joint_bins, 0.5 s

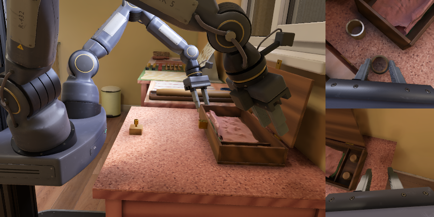R joints 22 24 15 89 -9 33 -30, 600 -299 149, 55 20 -81, 34 -94 0, 37. L joints 24 34 15 94 -4 37 -67, 547 246 34, 28 -37 -88, -80 -60 0, 43. Torso joints 389. Base. Camera 374 -779 314, 1 96 -28, 100 1 4

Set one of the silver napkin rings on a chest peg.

128 128 128 128 128 128 128 86 108 108 129 117 127 157 151 77 128 128 128 128
